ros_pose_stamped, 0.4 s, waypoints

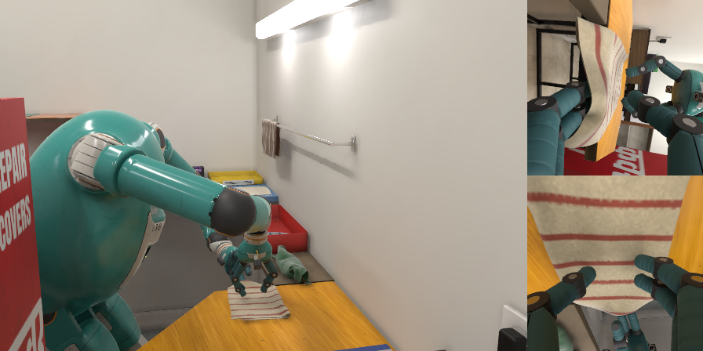R 396 -38 735, -5 20 -98, -99 -16 2, 40, tips 0 -29 146, 12 28 147, -12 28 146. L 378 67 719, 43 -89 -17, 9 -15 98, 25, tips 0 21 146, 12 -20 147, -12 -20 147. Base. Camera 410 -1317 1276, 1 98 -18, 100 -1 0
right_pose: {position: {x: 0.3961, y: -0.0379, z: 0.7354}, orientation: {x: -0.756, y: 0.646, z: 0.084, w: 0.061}}
right_gripper: {position: 0.0401}
right_thumb: {thumb_x: 0.0000, thumb_y: -0.0292, thumb_z: 0.1455}
right_index: {index_x: 0.0115, index_y: 0.0281, index_z: 0.1466}
right_middle: {middle_x: -0.0115, middle_y: 0.0280, middle_z: 0.1464}
left_pose: {position: {x: 0.3784, y: 0.0672, z: 0.7194}, orientation: {x: 0.746, y: 0.175, z: 0.138, w: 0.628}}
left_gripper: {position: 0.0246}
left_thumb: {thumb_x: 0.0000, thumb_y: 0.0214, thumb_z: 0.1458}
left_index: {index_x: 0.0115, index_y: -0.0202, index_z: 0.1467}
left_middle: {middle_x: -0.0115, middle_y: -0.0204, middle_z: 0.1467}
base: {forward: 0.0000, left: 0.0000, turn_left: 0.000}

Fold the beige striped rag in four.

right_pose: {position: {x: 0.3963, y: -0.0375, z: 0.7354}, orientation: {x: -0.756, y: 0.646, z: 0.084, w: 0.061}}
right_gripper: {position: 0.0403}
right_thumb: {thumb_x: 0.0000, thumb_y: -0.0293, thumb_z: 0.1455}
right_index: {index_x: 0.0115, index_y: 0.0282, index_z: 0.1466}
right_middle: {middle_x: -0.0115, middle_y: 0.0281, middle_z: 0.1463}
left_pose: {position: {x: 0.3774, y: 0.0673, z: 0.7173}, orientation: {x: 0.747, y: 0.171, z: 0.135, w: 0.628}}
left_gripper: {position: 0.0171}
left_thumb: {thumb_x: 0.0000, thumb_y: 0.0154, thumb_z: 0.1458}
left_index: {index_x: 0.0115, index_y: -0.0152, index_z: 0.1467}
left_middle: {middle_x: -0.0115, middle_y: -0.0154, middle_z: 0.1467}
base: {forward: 0.0003, left: 0.0000, turn_left: 0.001}
